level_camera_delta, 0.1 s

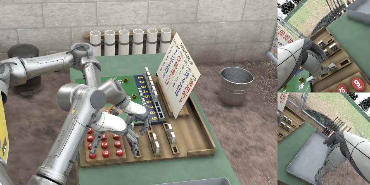R -37 850 922, 0 100 0, 98 0 18, 104, tips 9 -10 133, 25 112 135, 7 113 135, -11 113 131. L 48 1093 1288, 0 100 1, -98 0 -18, 22, tips 15 -31 135, 26 -69 136, 7 -69 136, -11 -44 71. Base. Camera 2039, 3 57 82, 100 -5 0

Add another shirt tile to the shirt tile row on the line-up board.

R500500500500500500500 L498504497499500500501t500500500i500501500r500500500 B500500500
